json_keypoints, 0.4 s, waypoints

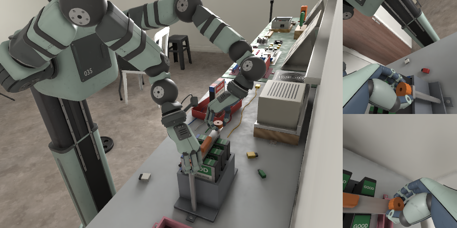R 510 -113 186, -1 0 -100, 81 -58 -1, 24, tips 13 20 105, 18 57 106, 3 57 105, -11 51 103. L 510 90 186, -1 -1 -100, 80 60 -1, 23, tips 13 -22 104, 18 -58 105, 3 -58 106, -10 -52 102. Base. Camera 758 -570 650, -46 73 -51, 87 48 -11
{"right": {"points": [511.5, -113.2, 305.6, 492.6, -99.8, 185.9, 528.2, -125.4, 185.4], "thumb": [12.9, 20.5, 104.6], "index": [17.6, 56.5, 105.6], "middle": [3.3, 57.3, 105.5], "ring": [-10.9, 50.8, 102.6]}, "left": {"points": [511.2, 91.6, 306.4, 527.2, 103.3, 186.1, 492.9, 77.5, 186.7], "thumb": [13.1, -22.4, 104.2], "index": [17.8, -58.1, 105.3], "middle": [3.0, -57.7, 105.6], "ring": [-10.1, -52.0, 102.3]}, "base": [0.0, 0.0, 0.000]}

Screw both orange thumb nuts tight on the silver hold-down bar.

{"right": {"points": [510.5, -111.3, 305.4, 486.3, -105.5, 185.6, 532.1, -116.7, 185.1], "thumb": [12.9, 18.6, 104.6], "index": [17.5, 59.3, 105.6], "middle": [2.5, 59.7, 105.5], "ring": [-10.9, 53.7, 102.6]}, "left": {"points": [510.5, 90.4, 306.3, 521.4, 109.9, 186.1, 497.9, 69.8, 186.4], "thumb": [13.4, -19.9, 104.3], "index": [17.9, -60.6, 105.5], "middle": [3.2, -59.7, 105.7], "ring": [-10.1, -54.8, 102.3]}, "base": [0.1, -0.1, 0.000]}
